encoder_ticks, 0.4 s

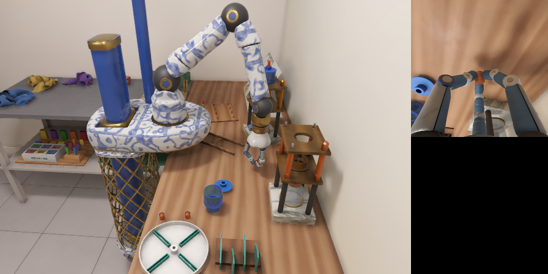R joints -6 43 -24 122 43 23 -40, 427 -101 52, 0 -1 -100, 98 -22 1, 12, tips 0 -13 146, 12 7 147, -13 7 146. Torso joints 586. Base. Camera 287 -1049 762, -6 85 -53, 100 7 -1
1985,2537,1779,3436,2533,2306,1594,12,0,-13,146,12,7,147,-13,7,146,586,0,0,2048

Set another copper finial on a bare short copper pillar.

1979,2406,1658,3476,2419,2406,1543,0,0,0,139,-6,-4,135,5,-3,135,587,0,0,2048
